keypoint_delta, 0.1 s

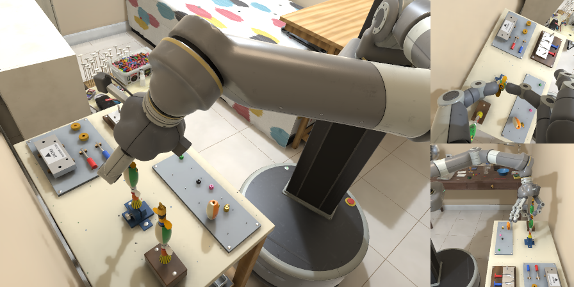R -124 421 369, -42 87 25, 45 -4 89, 12, tips 0 -19 158, 30 110 168, 0 16 161, -30 110 168. Base. Camera 623, 6 71 70, 100 -9 0

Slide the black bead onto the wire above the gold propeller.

R501499500497501495501501504t500499500i500511492m500503500r500513491 B500500500
